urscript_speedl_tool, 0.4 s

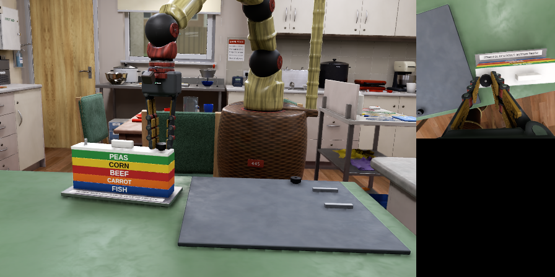R -115 205 958, 0 100 0, -97 0 24, 28. Base. Camera 363, 1 20 98, 100 -3 0

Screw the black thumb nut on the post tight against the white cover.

speedl(in_tool([0.000, 0.000, 0.000, 0.00, -0.01, 0.10]), a=5)
rq_move(180)
set_base([0.000, 0.000, 0.000])
